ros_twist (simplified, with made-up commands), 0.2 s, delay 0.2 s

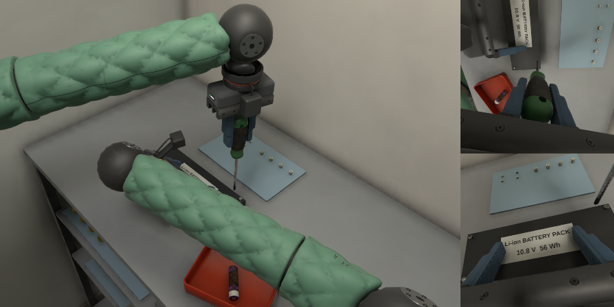R 826 -85 56, 61 -45 -65, -60 -80 0, 100. L 803 -183 207, 0 0 -100, 60 -80 0, 32. Base. Camera 208 -237 698, 74 8 -67, 14 -99 4

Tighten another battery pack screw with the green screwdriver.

right_twist: {linear: {x: 0.000, y: 0.000, z: 0.000}, angular: {x: 0.00, y: 0.00, z: 0.00}}
right_gripper: {position: 0.100}
left_twist: {linear: {x: -0.017, y: -0.021, z: -0.001}, angular: {x: 0.00, y: -0.04, z: 1.82}}
left_gripper: {position: 0.000}
cmd_vel: {linear: {x: 0.000, y: 0.000}, angular: {z: 0.00}}
